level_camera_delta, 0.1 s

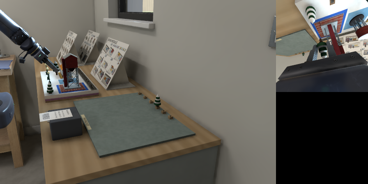R -423 288 1171, 60 76 26, -40 1 92, 32. Base. Camera 452, 0 33 94, 100 -1 0

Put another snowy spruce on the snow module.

R460536528501500501494 B500500500
